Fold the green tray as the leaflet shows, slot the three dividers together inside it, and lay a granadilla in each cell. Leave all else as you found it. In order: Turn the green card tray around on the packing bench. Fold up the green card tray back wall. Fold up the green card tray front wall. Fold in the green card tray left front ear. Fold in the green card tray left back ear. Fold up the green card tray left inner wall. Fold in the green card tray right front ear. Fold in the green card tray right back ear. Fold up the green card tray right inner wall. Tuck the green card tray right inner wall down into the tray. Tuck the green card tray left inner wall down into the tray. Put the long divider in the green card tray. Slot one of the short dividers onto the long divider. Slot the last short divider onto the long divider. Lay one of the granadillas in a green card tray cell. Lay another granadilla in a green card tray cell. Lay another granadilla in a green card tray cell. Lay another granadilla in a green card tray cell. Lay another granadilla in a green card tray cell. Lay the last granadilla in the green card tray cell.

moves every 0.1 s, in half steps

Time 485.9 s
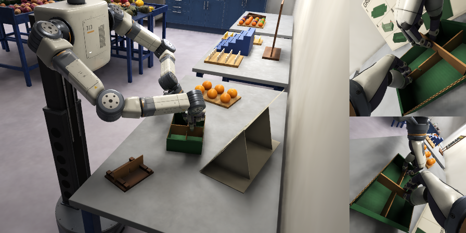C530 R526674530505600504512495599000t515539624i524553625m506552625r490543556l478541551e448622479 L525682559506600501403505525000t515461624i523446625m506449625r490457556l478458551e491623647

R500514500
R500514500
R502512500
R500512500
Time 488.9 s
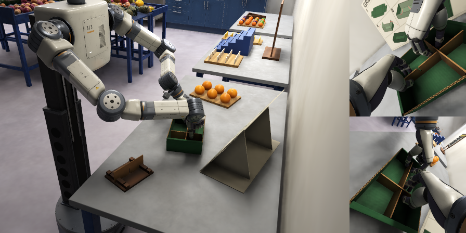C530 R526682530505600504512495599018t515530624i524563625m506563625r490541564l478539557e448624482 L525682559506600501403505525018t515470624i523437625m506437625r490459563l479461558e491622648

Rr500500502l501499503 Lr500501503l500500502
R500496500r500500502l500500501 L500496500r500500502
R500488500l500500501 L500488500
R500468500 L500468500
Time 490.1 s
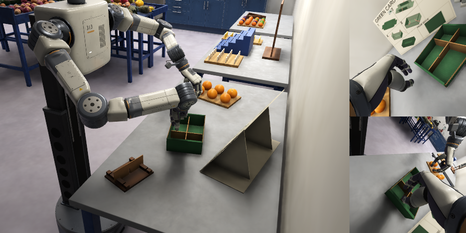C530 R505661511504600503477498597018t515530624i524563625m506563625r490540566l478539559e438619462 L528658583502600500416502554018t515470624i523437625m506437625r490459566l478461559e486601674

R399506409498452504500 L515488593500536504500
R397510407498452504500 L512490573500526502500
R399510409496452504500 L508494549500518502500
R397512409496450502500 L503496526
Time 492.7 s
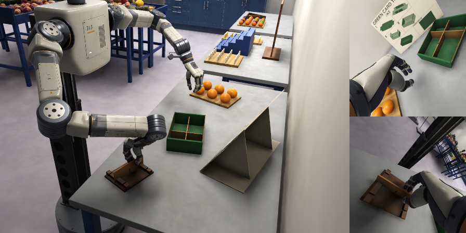C530 R467681476500600500425500566018t515530624i524563625m506563625r490540566l478539559e413617444 L530657597500600500427500568018t515470624i523437625m506437625r490459566l478461559e476590687

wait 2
R500500500t500505500i500496500m500495500
hold
Rt500505500i500496500m500495500
Rt500504500i500496500m500495500
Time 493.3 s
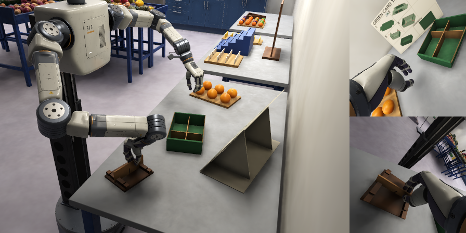C530 R467681476500600500425500566009t515535624i524559625m506558625r490540566l478539559e412617444 L530657597500600500427500568018t515470624i523437625m506437625r490459566l478461559e476590687

Rt500504500i500496500m500495500
Rt500504500i500496500m500495500
Rt500505500i500495500m500495500
Rt501500500i500495500m500500499
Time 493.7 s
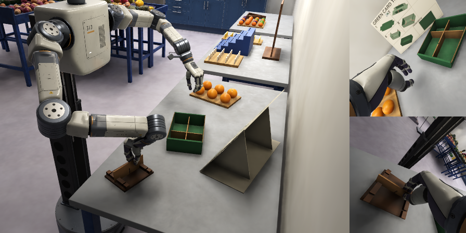C530 R467681476500600500425500566001t515538625i524554625m506553626r490540566l478539559e412617444 L530657597500600500427500568018t515470624i523437625m506437625r490459566l478461559e476590687

Rt500503499i499499500m500498499
Rt501508497i499499499m500496498r500500499l501500499
Rt501512496i499498498m500494498r500500497l501500497
Rt501513495i499496498
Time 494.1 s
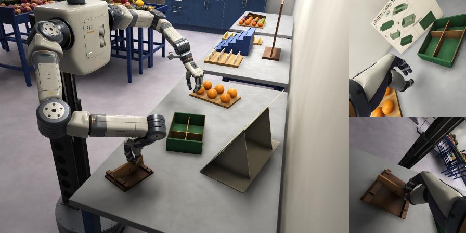C530 R467681476500600500425500566000t515539624i524554625m507553626r490540565l479539558e412617444 L530657597500600500427500568018t515470624i523437625m506437625r490459566l478461559e476590687

Rt501512496m499494497r500500497l501500497
Rr500500497l501500498
Rm499493497r500500497l500500498
Rr500500497l500500498
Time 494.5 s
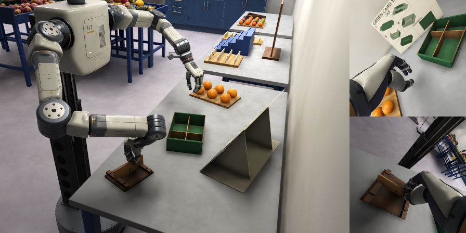C530 R467681476500600500425500566000t515540624i524554625m506553625r490540561l479539555e412617444 L530657597500600500427500568018t515470624i523437625m506437625r490459566l478461559e476590687

hold
R500498500r500501497l500501498
R500492500
R500482500
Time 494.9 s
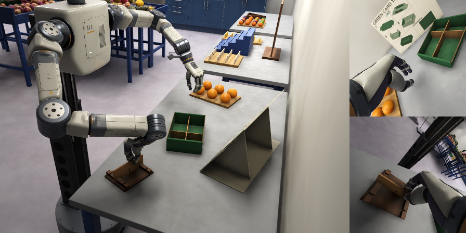C530 R467680476500600500425500566000t515540624i524554625m506553626r491541558l479540552e412616444 L530657597500600500427500568018t515470624i523437625m506437625r490459566l478461559e476590687

R500466500r499501498l500501499
R502450502
R507420507500504500500
R516400520500510500500e514456482
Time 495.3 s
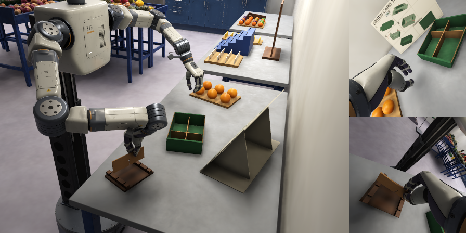C530 R468668477500600500426500568000t515540624i524554625m506553626r490542556l478541552e412614443 L530657597500600500427500568018t515470624i523437625m506437625r490459566l478461559e476590687

R544420547500524500500r500502499l500501499e536460494
R569458577500538500500e554486516
R586490597502548502500e562514535
R588500601502550500500
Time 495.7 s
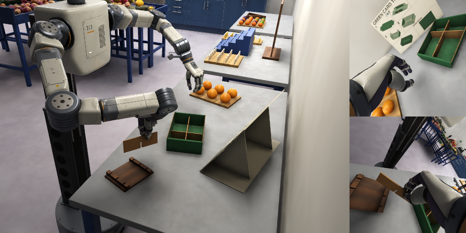C530 R481660492500600500446500584000t515540624i524554625m506553626r490543556l478542551e421610444 L530657597500600500427500568018t515470624i523437625m506437625r490459566l478461559e476590686

R588504601500550500500
R588504599500550498500
R588504599500552498500
R588504599502552498500
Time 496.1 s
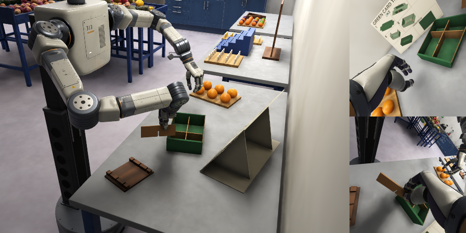C530 R498661512500600500477500597000t515540624i524554625m506553626r490543556l478542551e433614454 L530656597500600500427500568018t515470624i523437625m506437625r490459566l478461559e476590686

R588506599502550498500e555510554
R588506599500550498500
R588506599500550498500
R588504597500550498500
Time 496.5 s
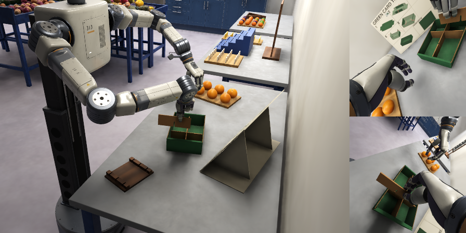C530 R515662531499600500511500599000t515540624i524554625m506553626r490543556l478542551e444616466 L530657597500600500427500568018t515470624i523437625m506437625r490459566l478461559e476590686

R581504589500546498500
R571504578500542498500
R555504560500532498500
R539504542500522498500
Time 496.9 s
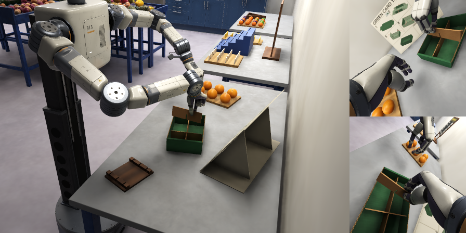C530 R528662546499600500535500594000t515540624i524554625m506553626r490543556l478542551e452616479 L530657597500600500427500568018t515470624i523437625m506437625r490459566l478461559e476590686

R521502522500512498500
hold
hold
Rt500511497
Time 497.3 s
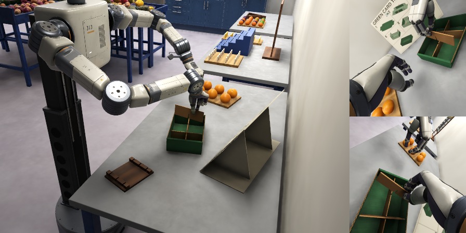C530 R529662547500600500539500592000t515540624i524554625m506553626r490543556l478542551e454616481 L530657597500600500427500568018t515470624i523437625m506437625r490459566l478461559e476590686

hold
hold
hold
hold
R500506498502498498500
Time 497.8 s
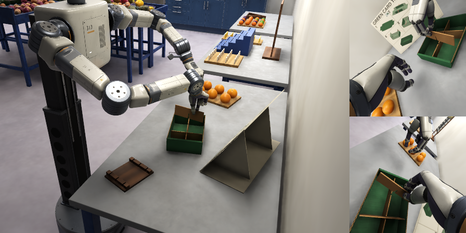C530 R529662547500600500539500592000t515540625i524554625m506553626r490543556l478542551e454616481 L530657597500600500427500568018t515470624i523437625m506437625r490459566l478461559e476590687

R498510498504494496500
R498514496505492493500
R498512496505492493500
R500512496506494495500
